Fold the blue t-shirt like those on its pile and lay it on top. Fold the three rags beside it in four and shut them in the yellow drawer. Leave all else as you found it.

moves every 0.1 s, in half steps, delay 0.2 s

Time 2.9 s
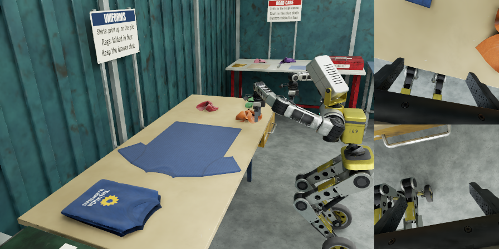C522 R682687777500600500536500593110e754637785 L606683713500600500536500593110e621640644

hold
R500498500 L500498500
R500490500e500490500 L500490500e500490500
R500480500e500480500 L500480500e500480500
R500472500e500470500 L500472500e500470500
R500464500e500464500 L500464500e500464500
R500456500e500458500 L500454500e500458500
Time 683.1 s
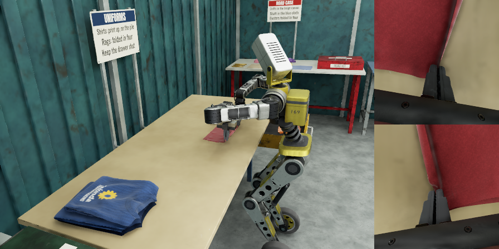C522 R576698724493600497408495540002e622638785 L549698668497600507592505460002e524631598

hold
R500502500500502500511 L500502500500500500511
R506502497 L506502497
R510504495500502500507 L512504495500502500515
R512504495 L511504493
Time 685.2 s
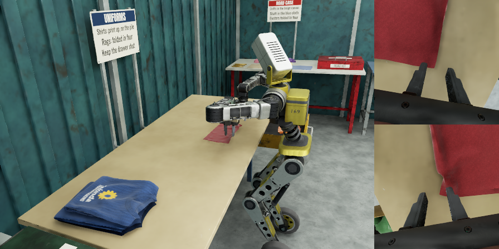C522 R581687723494600492408498540034e626633786 L552687664502600509591502459034e526626591

R487478511500500504503 L480476502502500504503
R485476512 L482478500
R487478511500500502500 L484480500
R493486507 L490486501
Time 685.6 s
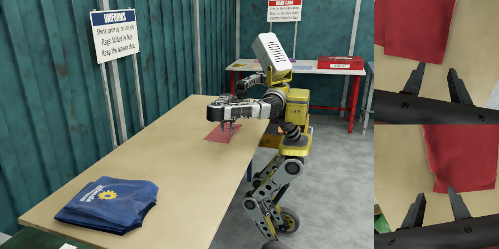C522 R578682726492599492409496541040e627631786 L548682664500599511591504459040e526623589

L496496500
L500500500500500502500
hold
L500500500
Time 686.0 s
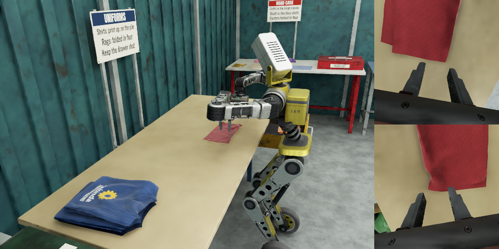C522 R577680727492599492409495541040e627631786 L546680664500599511591505459040e527623588

R500502498500502500500 L498500500500502500500
R495502488500514500500 L490502503500514500500
R490504481500528500503 L485504508500528500503
R487504475500534500500 L481506510498534500500
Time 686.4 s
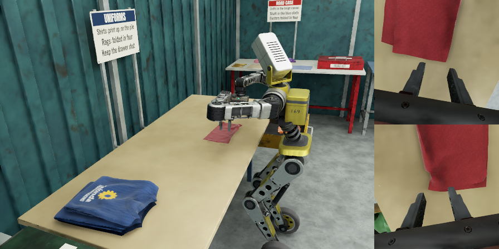C522 R577680727491599492410495542040e626631786 L546680664500599511590505458040e527623589

R489504475500536498500 L481506510498534500500
R489504475500536498500 L481504508500534500500
R489504475500534498500e463494488 L481504508500534500500
R489504475500534500500e466490485 L479504508498536500500
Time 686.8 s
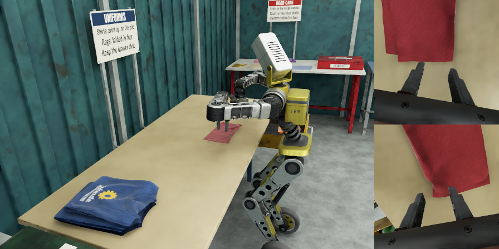C522 R574681721491599495423496564043e618631784 L542681666502599510577505437043e526624590

R489502475500534500503e464496485 L479506510498536500500
R487502475498534498500e464502481 L481504510500534500503
R487504475498536498500e464504481 L481504508500534500500
R489504475500536498500e464502481 L481504508498534502500
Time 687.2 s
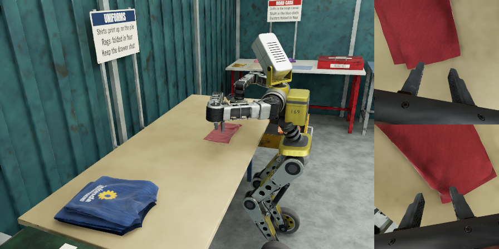C522 R572682716490599497442496581046e610630781 L537682668505600508558504419043e525626592

R491504475500534500500e466496479 L481506508498534502500
R489504475500534500500 L479506508498534500500
R487504475500534500503 L479504508500534500500e497498514
R487502475500534498500 L481504510500534500503
